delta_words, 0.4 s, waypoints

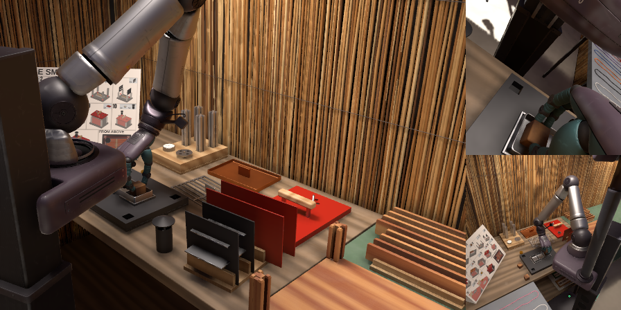R -237 579 1179, 1 100 0, -71 1 -70, 27, tips 15 25 124, 24 67 125, 6 68 125, -10 43 56, -22 42 51. Base. Camera 654, 1 39 92, 100 -2 0

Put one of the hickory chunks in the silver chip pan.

R down 6 tipaway 0 close 15t501512497i499493498m500495499r500500500l500500500 B500500500
